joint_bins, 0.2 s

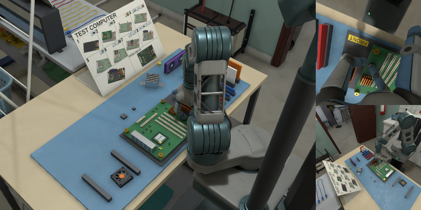R joints -59 103 16 130 0 34 -110, 359 -63 53, 0 0 -100, 40 91 0, 13, tips 0 -16 157, 124 0 138, 0 16 157, -124 0 138. Torso joints 576. Base. Camera -167 724 1070, 46 -52 -72, -75 -66 1

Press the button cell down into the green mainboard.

129 127 132 128 128 124 128 21 128 128 128 128 128 128 128 128 128 128 128 128 128 128 128 128
